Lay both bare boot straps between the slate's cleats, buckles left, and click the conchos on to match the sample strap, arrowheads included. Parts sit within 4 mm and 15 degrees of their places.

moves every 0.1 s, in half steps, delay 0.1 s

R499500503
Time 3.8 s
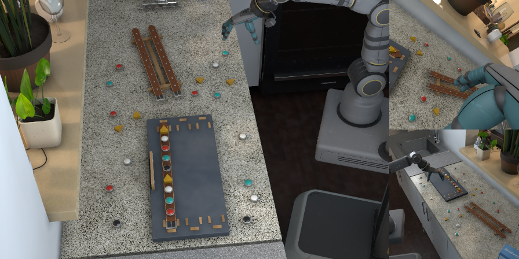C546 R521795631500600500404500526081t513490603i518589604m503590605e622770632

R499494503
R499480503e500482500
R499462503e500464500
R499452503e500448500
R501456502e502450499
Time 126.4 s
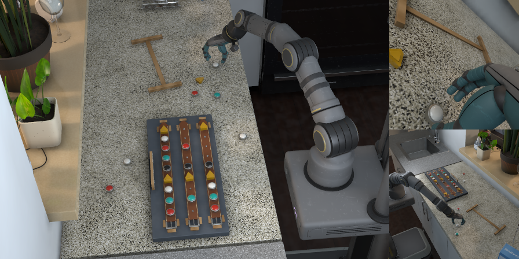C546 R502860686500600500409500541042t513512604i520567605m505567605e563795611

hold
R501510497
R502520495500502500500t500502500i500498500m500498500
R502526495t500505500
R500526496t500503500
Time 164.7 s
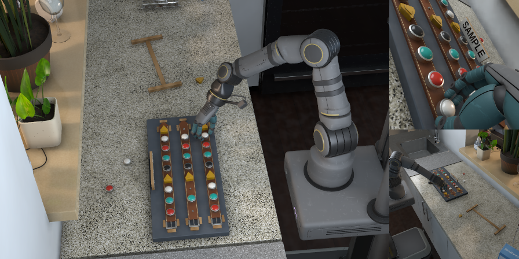C546 R493859593500600500419500442026t513520604i520559605m505559605e571768585

R499480507500502500500t500496500i500503500m500503500
R496466521500508500500m500502500
R495462553500518500500t500496500i500504500m500503500
R493470587500530500500
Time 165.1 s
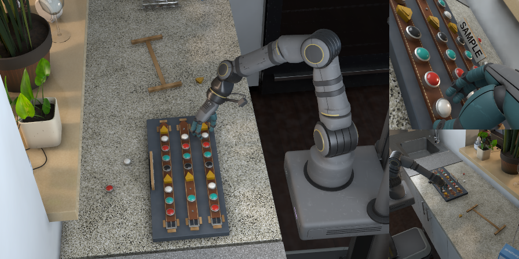C546 R493857594500600500418500443035t512516604i520563605m505564605e572767583

R493486615500538500500t500497500i500503500m500503500
R491500631500544500500
R491510636500546500500
R490514638500548500500
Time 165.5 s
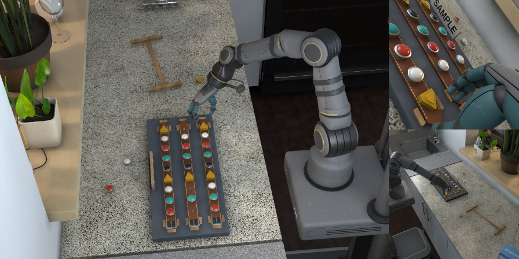C546 R492853608500600500409500458041t512513604i520566605m506566605e571769587

R490516638502548499500
R490518638502548499500
R490518638502548499500
R491518636502546499500
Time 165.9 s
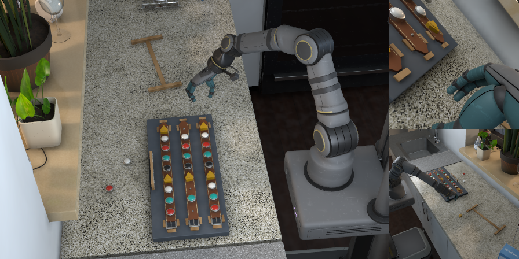C546 R490856635500600499401500488042t512512604i520567605m506567605e568775595

R490516629503544501500
R491516618503540501500
R493514591503532501500
R493510562503522501500
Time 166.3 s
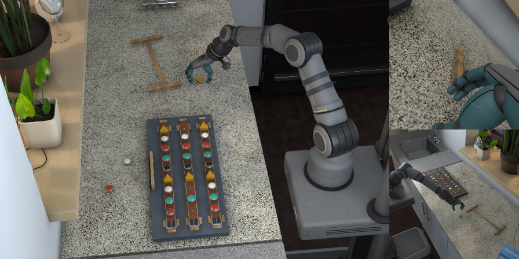C546 R488859658501600499401501515042t512512604i520567605m506567605e563784602

R495506533501512502500
hold
R499500503500502500500
hold
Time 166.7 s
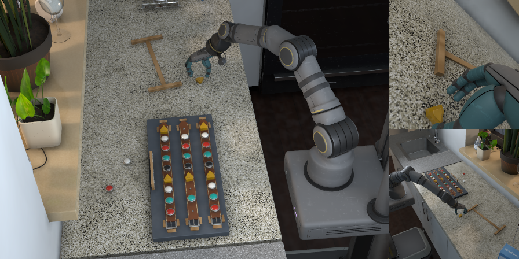C546 R488860666500600499403500524042t512512604i520567605m506567605e560788605

hold
R498510496
R500520496i500499500m500499500
R500528496
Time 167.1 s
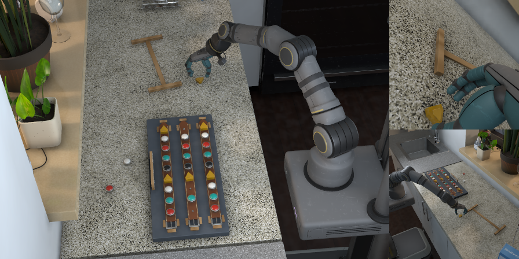C546 R488860666500600500403500525042t512512604i520567605m506567605e560788605

R499526498t500504500i500497500m500497500
R499520498t500509500i500492500m500492500
R499514498t500512500i500488500m500488500
Rt500511500i500488500m500488500
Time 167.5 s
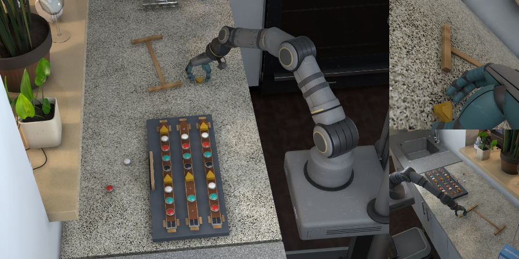C546 R488865666500600500403500525035t512515604i520563605m506564605e560790606

Rt500501500i499499500m500499500
R500502500502502499500t501506498i499498499m500497498
Rt501510497i499496499m500495498
Rt501513497i499494499m499493498
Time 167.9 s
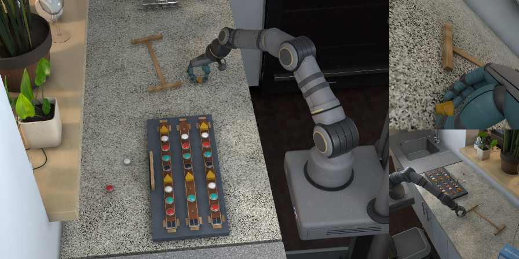C546 R488866666500600500403500525020t513523604i520555605m506556605e560790606

Rt501510497
R499500498500498500500t501511497i499495498m500492497
R499492492500496500500t500510497i499494498
R495484480500490500500
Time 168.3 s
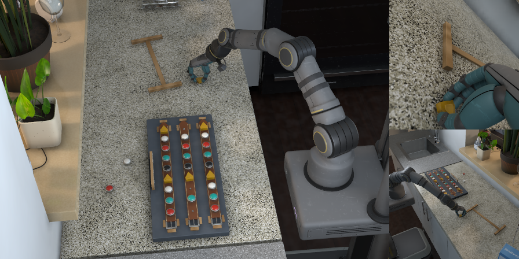C546 R488866666500600501403500525015t513526604i519553605m505555605e560790606

R490478454500480500500i500495499
R485478428500468500500
R483480409500460500500
R482482401500456500500
